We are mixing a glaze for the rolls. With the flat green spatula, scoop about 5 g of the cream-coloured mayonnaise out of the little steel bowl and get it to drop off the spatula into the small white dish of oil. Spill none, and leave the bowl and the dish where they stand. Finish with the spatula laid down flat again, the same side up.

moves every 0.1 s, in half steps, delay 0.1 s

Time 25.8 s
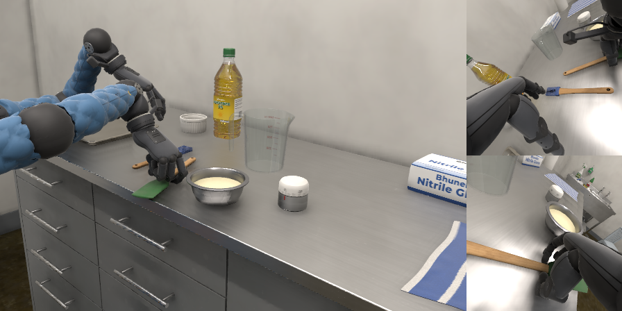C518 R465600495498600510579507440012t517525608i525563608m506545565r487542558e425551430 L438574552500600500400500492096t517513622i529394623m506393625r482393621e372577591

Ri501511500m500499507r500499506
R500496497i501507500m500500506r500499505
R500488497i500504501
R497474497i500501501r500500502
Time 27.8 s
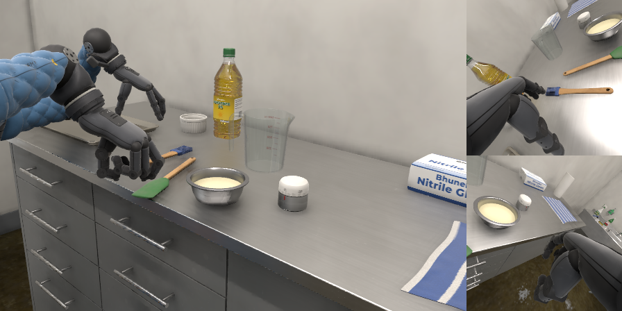C518 R460574429500600501599500488019t517522608i526571609m506544575r487540566e421533357 L438574552500600500400500492096t517513622i529394623m506393625r482393621e371577591

R498494462497490500500
hold
hold
hold
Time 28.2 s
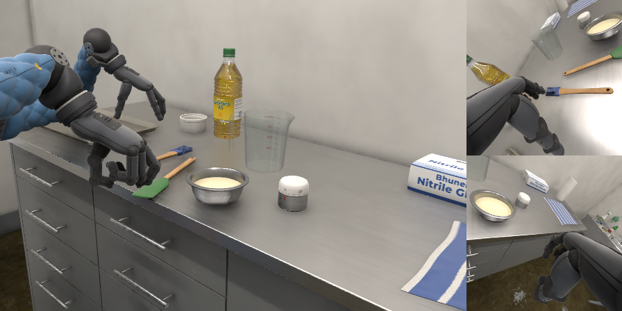C518 R460573422500600500600500495019t517522608i526571609m506544575r487540566e417536347 L438574552500600500400500492096t517513622i529394623m506393625r482393621e371577591

hold
hold
R498498499
R500498500
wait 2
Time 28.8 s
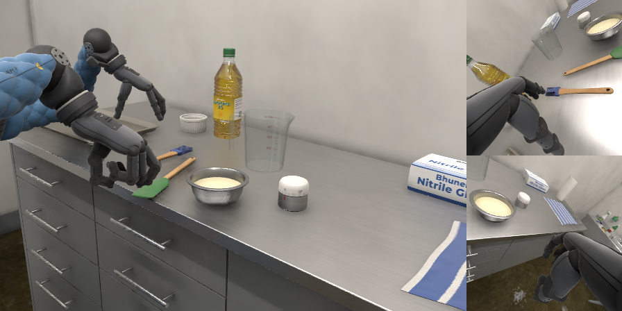C518 R460573422500600499600500494019t517522608i526571609m506544575r487540566e417536347 L438574552500600500400500492096t517513622i529394623m506393625r482393621e372577591

hold
R496492499 L497492497
R496480499501500498500e509508502 L496480499e503490497
R494464498e512508505 L494466498500500497500e499476494
R494454498e509500508 L494452498e504468493
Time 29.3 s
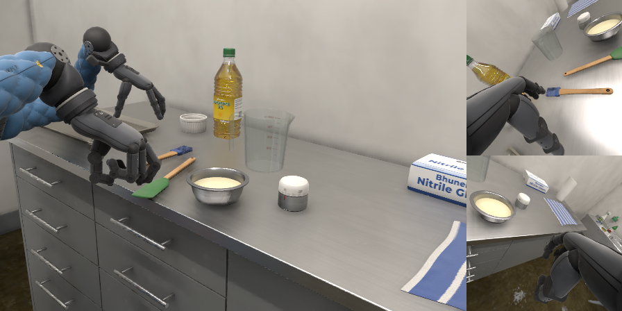C518 R460571422500600500600500494019t517522608i526571609m506544575r487540566e418536347 L437572552500600500400500492096t517513622i529394623m506393625r482393621e372576591

R496450499e509496511 L496448499e513466490
R498456499e507492511 L498456499e512470489
R500462497e502486507 L498462499e502468491
R498458499e499482507 L497458497e499462492
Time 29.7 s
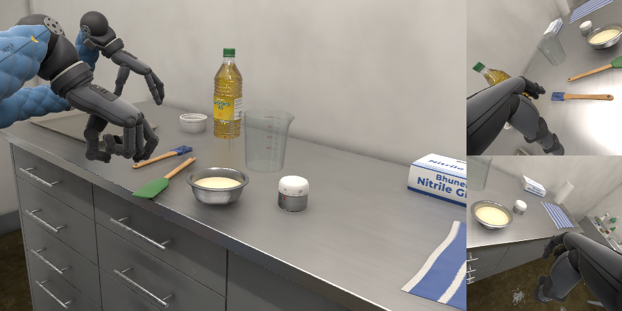C518 R459561422500600500600500494019t517522608i526571609m506544575r487540566e419535349 L437562552501600500400501492096t517513622i529394623m506393625r482393621e373569589

R496458499e499480510 L497456497e501462493
R498462499e499482507 L498462499e501466493
R501464498e501484508 L498462499e501468493
R498460499e499482510 L500460497e502466491
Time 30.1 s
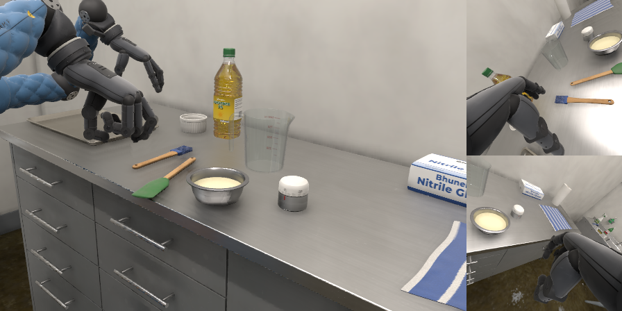C518 R459553422500600500600500494019t517522608i526571609m506544575r487540566e419530351 L437554552501600500400501492096t517513622i529394623m506393625r482393621e372560588

R497458497e499482510 L500458497e502462491
R498460499e501484511 L498458499500500500500e502464491
R501464498e503488513 L498462499e502466491
R501472498e503494513 L501472498e498470493
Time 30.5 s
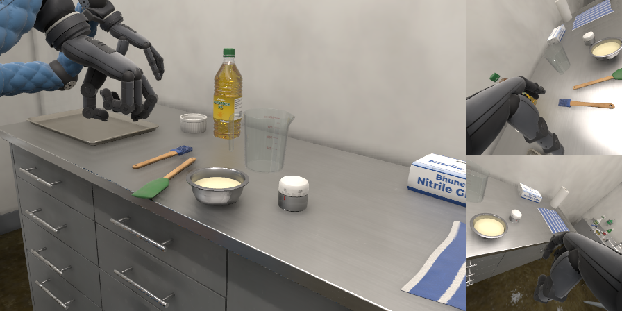C518 R459544422500600500600500494019t517522608i526571609m506544575r487540566e418526352 L437545552501600500400501492096t517513622i529394623m506393625r482393621e372552586

R501486498e505508512 L501484498e498482496
Re507514511 L498494499500500500500e500494497
hold
R497496497500500500500 L498494499500500500500
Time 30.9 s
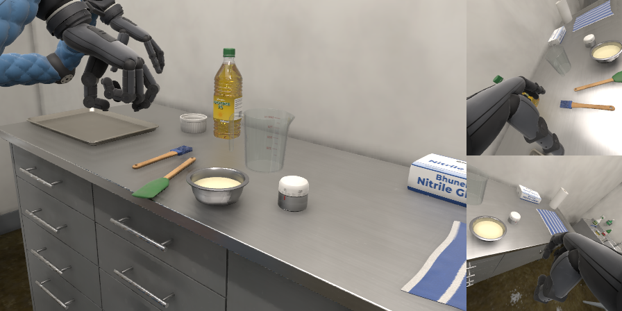C518 R460541422500600500600500494019t517522608i526571609m506544575r487540566e419527355 L438542552500600500400500492096t517513622i529394623m506393625r482393621e370548586

hold
hold
Lm500501500
Lm500515500r501508501
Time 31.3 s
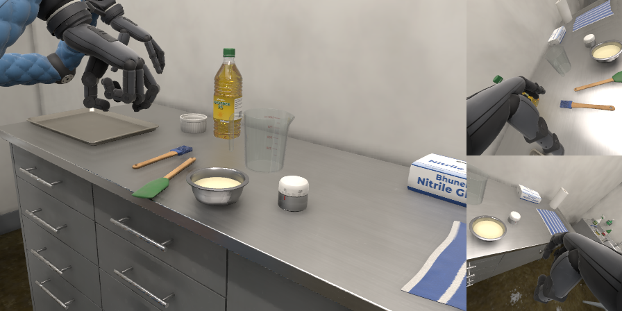C518 R460541422500600500600500494019t517522608i526571609m506544575r487540566e419527355 L438542552500600500400500492096t517513622i529394623m506393625r482393621e371548585

R498496499 Lm500547486r503537497
Li500501500m500556466r505563472
Lm500545454r504557453
Lm500520463r502531450
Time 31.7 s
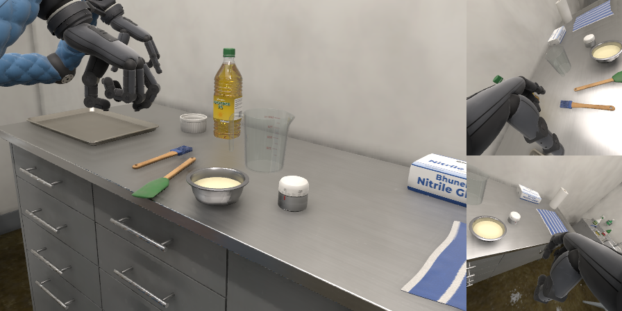C518 R460541422500600500600500494019t517522608i526571609m506544575r487540566e419527355 L438541552500600500400500492077t517513622i529395624m506445603r486444609e371548585

Lr500507470
Lr500499489
Lr500499496
L503504487t500495502i499510502
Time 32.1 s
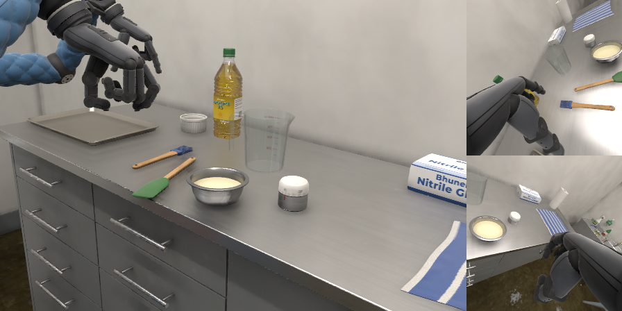C518 R460541422500600500600500494019t517522608i526571609m506544575r487540566e419527355 L438541552500600500400500492071t517513622i529395624m506456576r487460568e371548585

L512514471500502500500t500489502i499516500r500500499e514498493
L521522453500504500500i499515498e512492495
L525526442500504500500t500490501i499512493e522492490
L529532433500506500500t500491496i499511486e535506480
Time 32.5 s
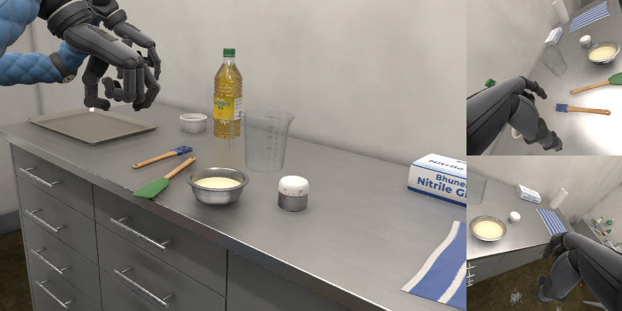C518 R460540422500600500600500494019t517522608i526571609m506544575r487540566e419527355 L441546545500600500400500494053t517503624i527411623m506456576r487460567e372547585

L534540424501506498500t500490492i499511487
L537542419501506498500t500489487i499510491
L538542417498506499500t500489486i499510497
L538542417498506499500t500489490i499506499
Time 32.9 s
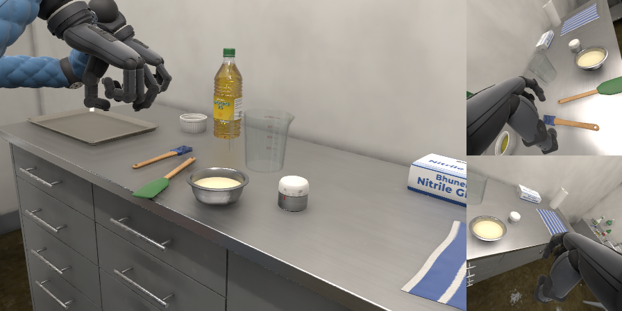C518 R460541422500600500600500494019t517522608i526571609m506544575r487540566e419526355 L450555529500600501400500498033t517490615i527425609m506456576r487460567e382550578

L537542419500506500500t500489495i500505500
L537542421500506500500t500498500i500503499m500500499
L536544423498506499500t501492498i499511496m500500497r500500498
L532550430500506497500t500498500i500501500m500500499r500501500
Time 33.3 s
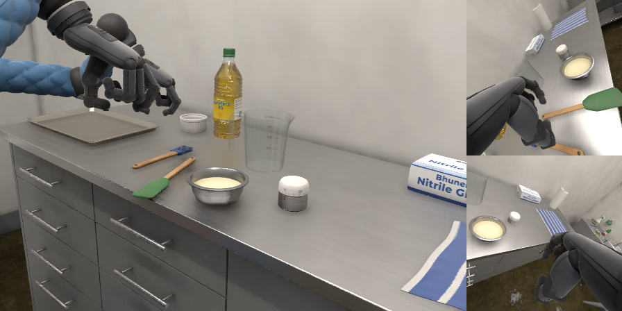C518 R460541422500600500600500494019t517522608i526571609m506544575r487540566e419526355 L459565511499600500400499503020t517480608i526432609m506456575r487460567e393555568

L526556441501506498500t500497500i500498501r500501500
L520560454r500500501
L514560467498502499500m500500501
L508558481498502499500e495526493
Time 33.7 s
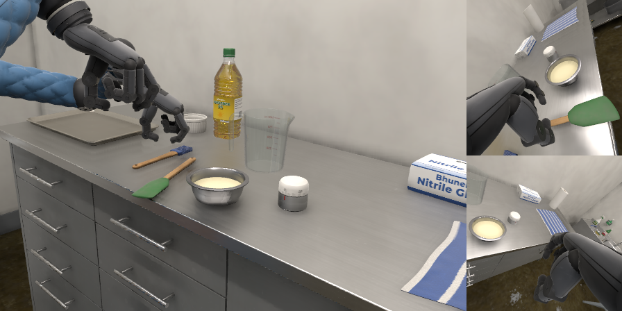C518 R460541422500600500600500494019t517522608i526571609m506544575r487540566e419526355 L465578499499600501400499506016t517477608i526432609m506456574r487460567e399562559

L501554490
L498538499
L497516500
hold
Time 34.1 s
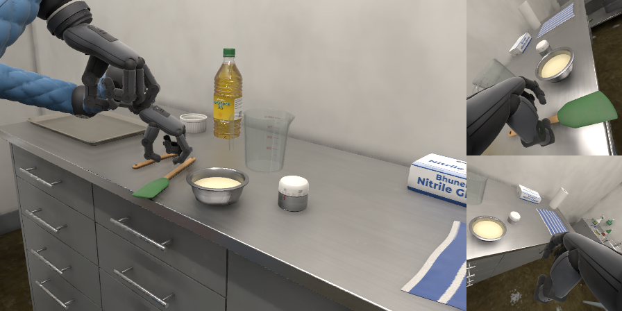C518 R460541422500600500600500494019t517522608i526571609m506544575r487540566e419526355 L466589497500600500400500507016t517476608i526432609m506456575r487460567e397567558

hold
R497498500
hold
L497496500
L497494500
hold
L497494500
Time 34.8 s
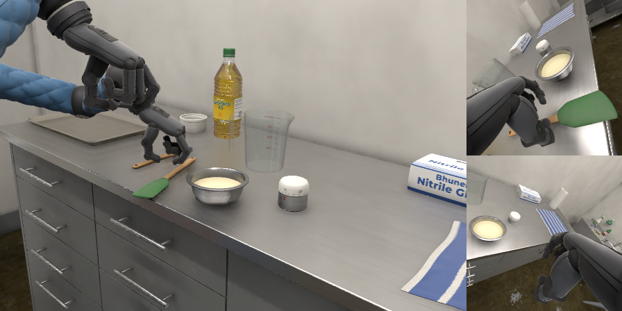C518 R460541422500600500600500494019t517522608i526571609m506544575r487540566e419526355 L466589497500600500400500507016t517476608i526432609m506456575r487460567e397567558

hold
hold
L496520502
L495542503500498500500
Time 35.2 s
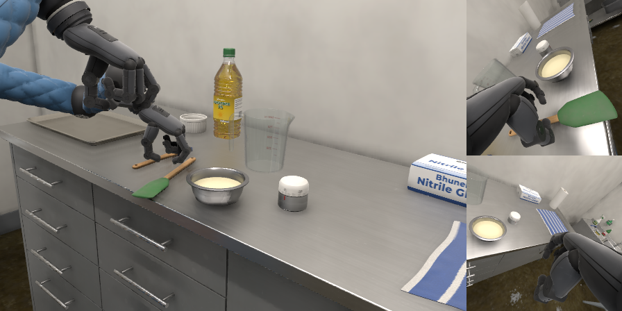C518 R460541422500600500600500494019t517522608i526571609m506544575r487540566e419526355 L466589497500600500400500507016t517477608i526432609m506456575r487460567e397567559

L495548503
L496542502501498498500
L497532500
L498518499
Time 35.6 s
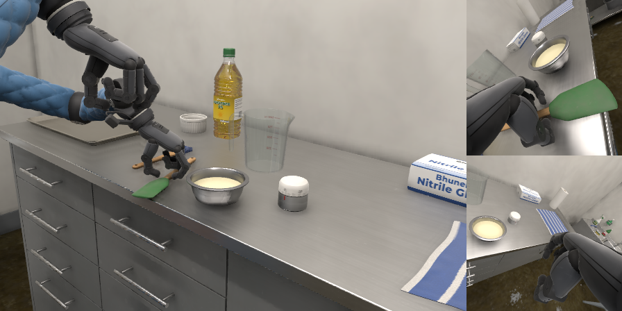C518 R460541422500600500600500494019t517522608i526571609m506544575r487540566e419527355 L465599498500600501400500506016t517477608i526432609m506456575r487460567e394572559

hold
L497502500
hold
hold
Lt500495500i500505500
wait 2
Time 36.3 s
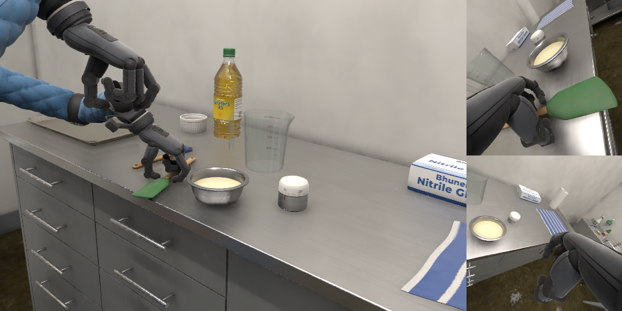C518 R460541422500600500600500494019t517522608i526571609m506544575r487540566e419527355 L465600498500600500400500505016t517476607i526432609m506456575r487460567e393573559

Li500504500
Li500504500
Lt500498500i500504500
Lt500497500i500504500
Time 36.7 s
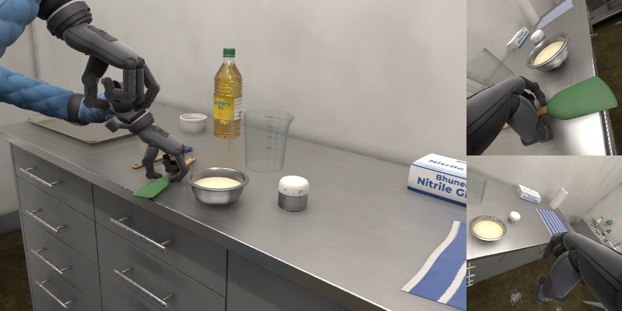C518 R460541422500600500600500494019t517522608i526571609m506544575r487540566e419527355 L465600498500600500400500505008t517472607i525438608m506456575r487460567e393573559

Li500504501
Lt500497501i500504501
Lt500499500i500501500
Lt501496498i500504497m500500498r500500498
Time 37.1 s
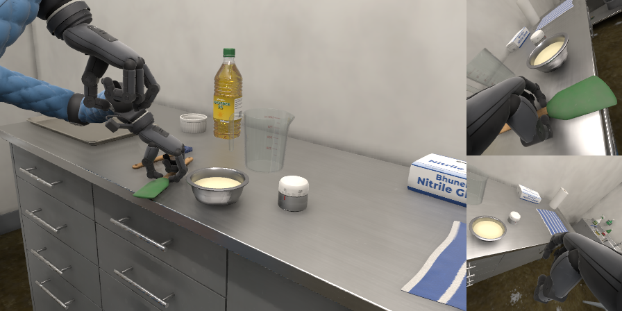C518 R460541422500600500600500494019t517522608i526571609m506544575r487540566e419527355 L465600498501600500400501505005t517470607i525441609m506456575r487460567e393573559

Lt501493496i500507495m500500497r500500497
Lt501493497
Lt501492497i499508496m500500497r500500497
Lt501492498i499508497m500500497r500500497
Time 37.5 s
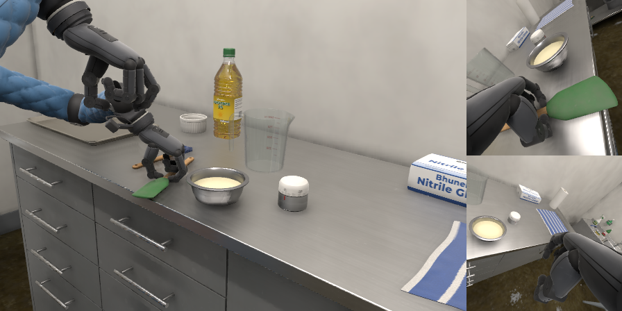C518 R460541422500600500600500494019t517522608i526571609m506544575r487540566e419527355 L465601498500600500400500505003t517468606i525442608m506456572r487460564e393573559

Lm500500497
Lm500500497r500500497
L497492500
L497478500m500500497r500500497
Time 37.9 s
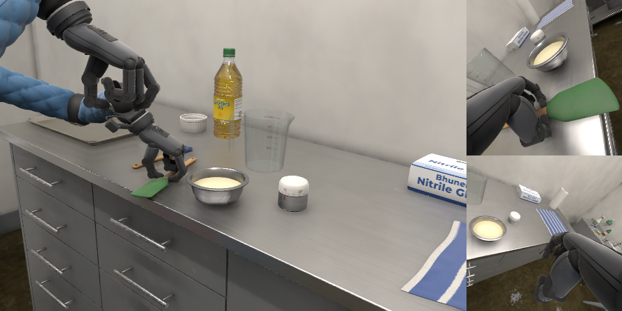C518 R460541422500600500600500494019t517522608i526571609m506544575r487540566e419526355 L465600498500600500400500505002t517468607i525443608m506456569r487460561e393573559

L498454499501498498500
L500430497504498498500
L505416497508494496500m500500497r500499498e534456484
L514416499512488495500e539450475
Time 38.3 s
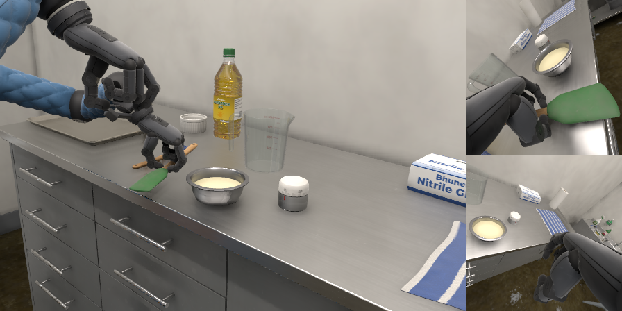C518 R460541422500600500600500494019t517522608i526571609m506544575r487540566e419526355 L465592498501600502400501504002t516468607i525443608m506456566r487460558e396569558

L524428502517482496500e542452465
L535442505519478495500t503492497m500499499r500498499
L542454509522476495500
L545462509525474495500
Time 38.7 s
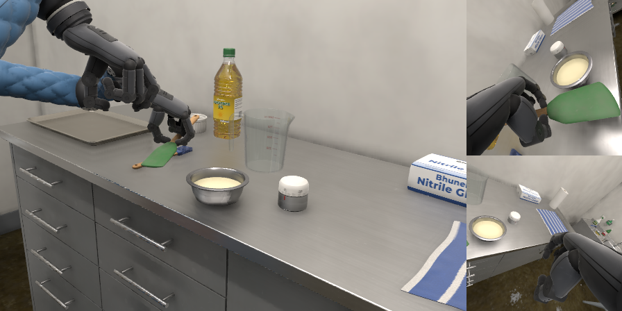C518 R460541422500600500600500494019t517522608i526571609m506544575r487540566e419527355 L471577499503599514400504492003t516468607i525443608m506456563r487458557e405559551

L543470507527474496500
L545474509525474498500
L544476510525474498500
L544482510525474498500
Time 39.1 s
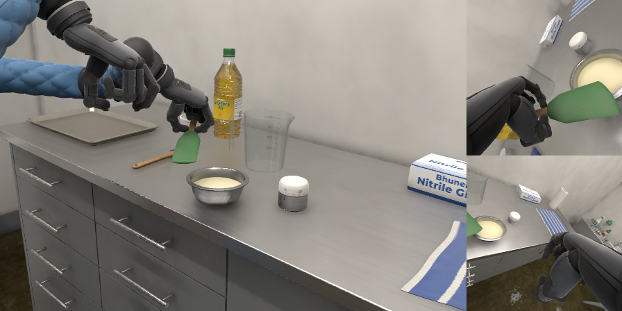C518 R460541422500600500600500494019t517522608i526571609m506544575r487540566e419527355 L481570502500594533404509473003t517468607i525443608m506455563r486457556e412550539

L539488509521478499500
L533492507518482500500
L520496504513488500500
L506498502
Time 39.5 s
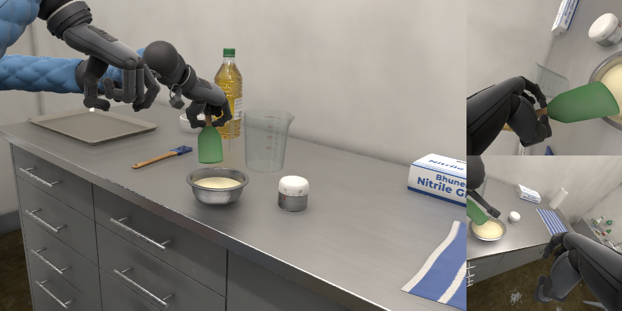C518 R460541422500600500600500494019t517522608i526571609m506544575r487540566e419527355 L490567504493588548410515459003t517468607i525443608m506455563r486457556e416544525

hold
L497496503500500497500
hold
L497498500
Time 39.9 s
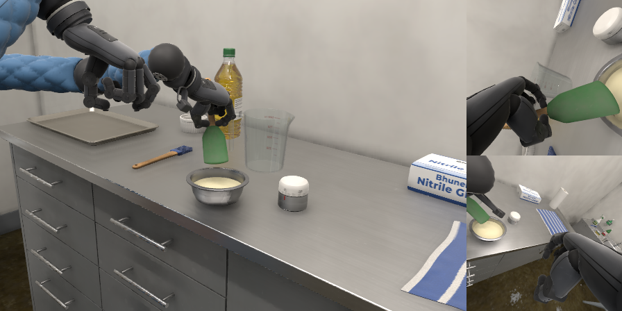C518 R460541422500600500600500494019t517522608i526571609m506544575r487540566e419527355 L491567504492586550411516457003t517468607i525443608m506455563r486457556e416543523

hold
hold
L496498502
L494500501
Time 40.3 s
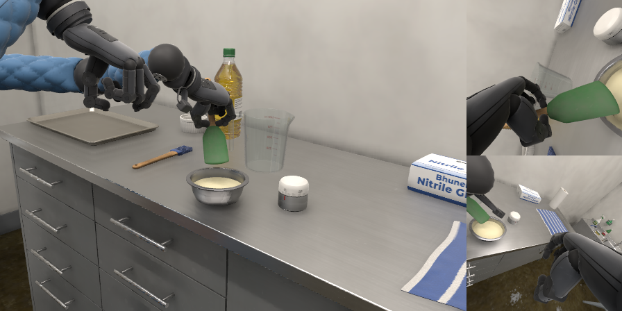C518 R460541422500600500600500494019t517522608i526571609m506544575r487540566e419527355 L491567504492586550411516457003t517468607i525443608m506455563r486457556e416543523

hold
hold
hold
L501524498498494506500
L502552494495490512500
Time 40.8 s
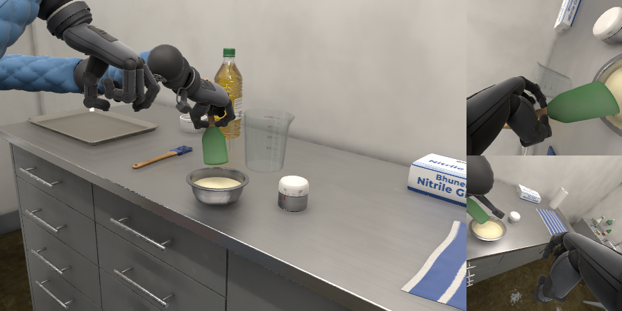C518 R460541422500600500600500494019t517522608i526571609m506544575r487540566e419527355 L491567504492586550411516457003t517468607i525443608m506455563r486457556e416543523

L502550486498494509500
L501532483
L500524482500500500500
L500522482497500500500
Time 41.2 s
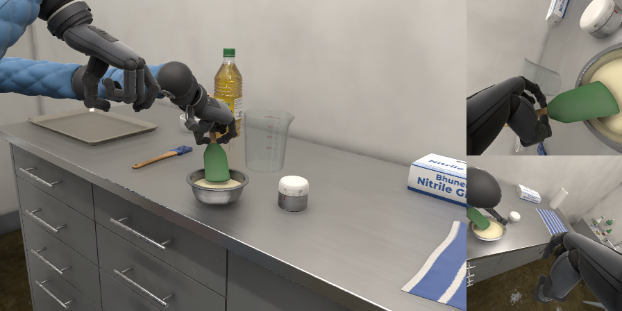C518 R460541422500600500600500494019t517522608i526571609m506544575r487540566e419527355 L492577502484586548412510453003t517468607i525443608m506455563r486457556e417547517

L500516484491500498500
L500514482484500497500
L500514482480500496500
L500514482480500496500e497506503
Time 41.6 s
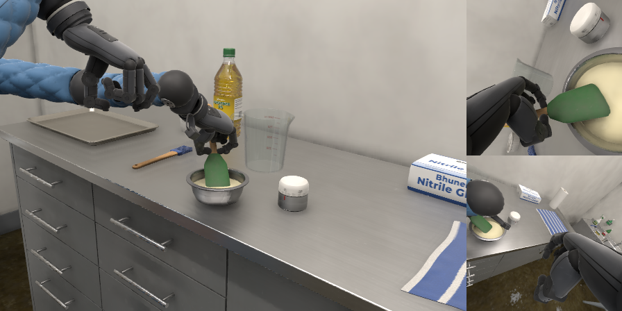C518 R460541422500600500600500494019t517522608i526571609m506544575r487540566e419527355 L493582497485589542413508452003t517468607i525443608m506455563r486457556e417549514

L499508492480500496500e497504516
L496502502478500495500
L496500507475500495500
L496498507474500497500
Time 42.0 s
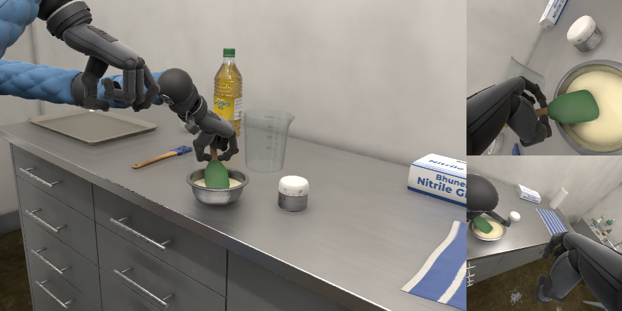C518 R460541422500600500600500494019t517522608i526571609m506544575r487540566e419527355 L493585494488595528413503451003t517468607i525443608m506455563r486457556e416551519

L494498510471500497500
L494498513468500494500
L496496515467500493500
L497494513467500493500
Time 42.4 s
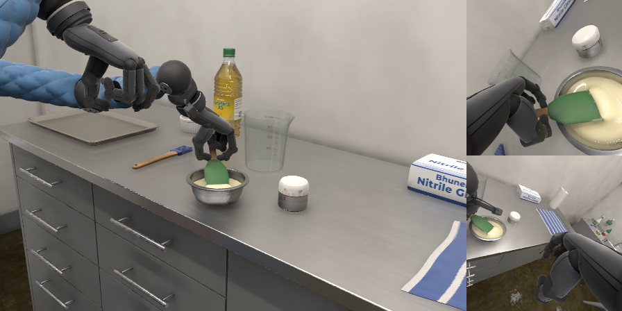C518 R460541422500600500600500494019t517522608i526571609m506544575r487540566e419527355 L493586496491599506413495451003t517468607i525443609m506455563r486457556e414555528

L497492510470500496500
L495490509474500497500
L495484509481500497500
L497482510488500498500
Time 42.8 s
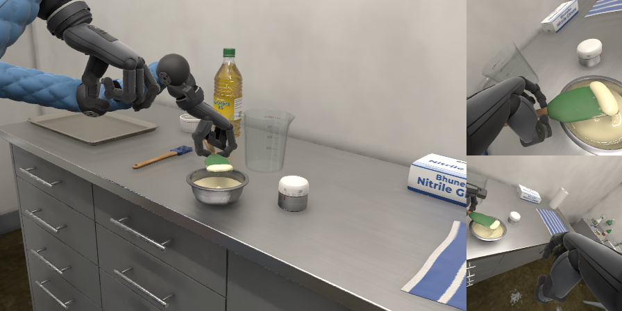C518 R460541422500600500600500494019t517522608i526571609m506544575r487540566e419527355 L493584497495599484412488453003t517468607i525443609m506455563r486457556e411560536

L496486507
hold
hold
hold
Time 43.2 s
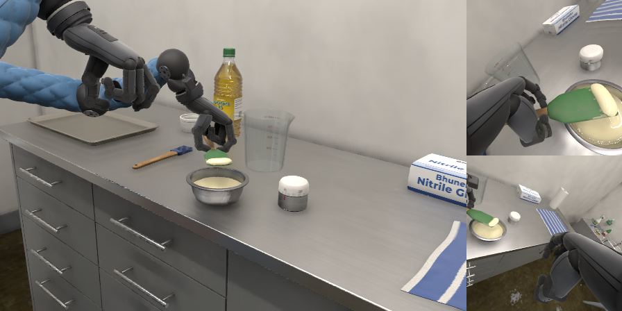C518 R460541422500600500600500494019t517522608i526571609m506544575r487540566e419527355 L492582498496598478412486454003t517468607i525443609m506455563r486457556e410560538

hold
hold
L498496499
hold
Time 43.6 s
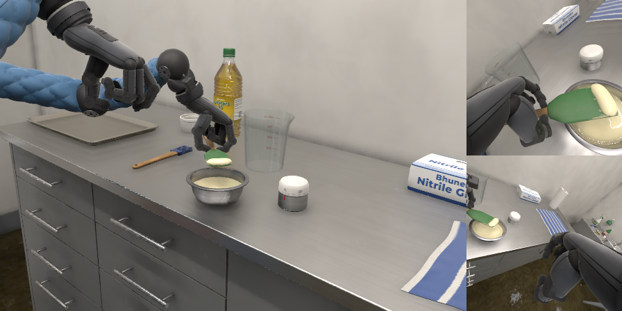C518 R460541422500600500600500494019t517522608i526571609m506544575r487540566e419527355 L492582498496598479412486454003t517468607i525443609m506455563r486457556e410560538

hold
hold
hold
hold
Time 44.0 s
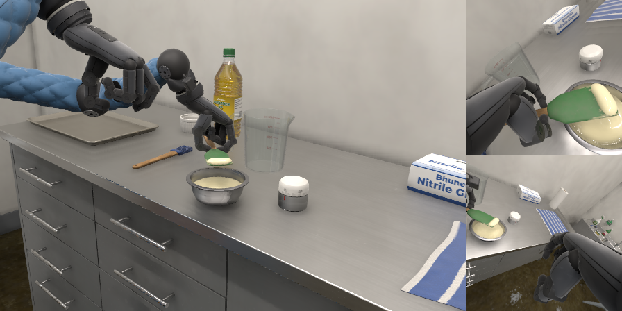C518 R460541422500600500600500494019t517522608i526571609m506544575r487540566e419527355 L493582498496598479412486454003t517468607i525443609m506455563r486457556e410560538

hold
hold
hold
hold
